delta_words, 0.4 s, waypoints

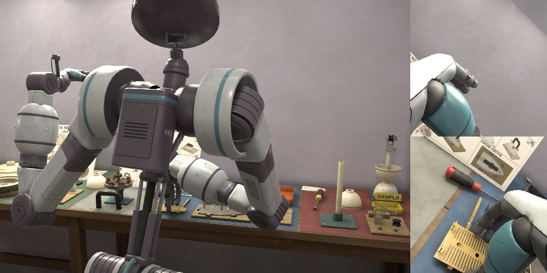R -141 647 1742, 0 100 0, 23 0 97, 60, tips 22 18 153, 34 98 155, 9 98 154. L -446 117 1752, 84 14 52, 51 11 -85, 119, tips 21 13 152, 30 -130 154, 6 -130 154. Base. Camera 677, 0 20 98, 100 0 0

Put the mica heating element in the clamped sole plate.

R down 2 close 5t500505500i500499500m499496500 L right 0
